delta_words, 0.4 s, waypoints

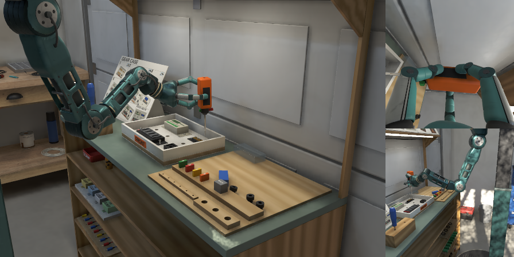R 33 333 1363, 100 4 6, 6 -89 -45, 42, tips 0 -23 148, 19 11 149, -37 21 153. Base. Camera 1389, 0 32 95, 100 1 0

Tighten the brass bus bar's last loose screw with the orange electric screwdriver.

R down 11 away 1 tipnear 1 close 15t500502499i493496496m526486491 B500500500
